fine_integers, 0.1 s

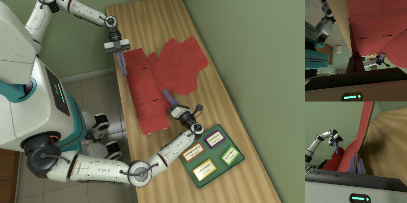R 579 -114 934, -2 99 -17, 63 -11 -77, 2. L 431 80 964, -18 -82 -55, 98 -18 -6, 3. Base. Camera 353 -449 1685, 17 39 -91, 89 -46 -3
57896,-11362,93390,-16548,-6087,-4809,245,43104,8039,96356,17821,15350,-10233,270,0,0,0

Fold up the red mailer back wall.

58157,-11041,92911,-16425,-7128,-5461,31,44415,7625,95236,16961,17428,-12477,0,0,-1,0
